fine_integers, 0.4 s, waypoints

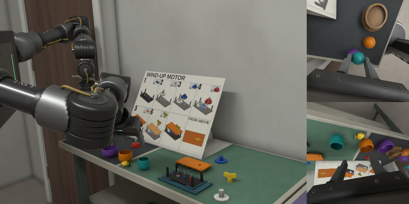R 505 -54 884, 30 54 -79, -88 47 0, 65. L 370 285 894, 0 0 -100, -86 -50 0, 38. Camera 404 -1105 1271, 17 96 -23, 98 -18 -6
50532,-5448,88376,-13001,21720,4460,6481,36991,28496,89380,27233,-15647,52,3781

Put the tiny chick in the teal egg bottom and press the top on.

48950,-3075,89216,-17057,24183,1815,6480,36989,28476,89414,27226,-15647,63,3179
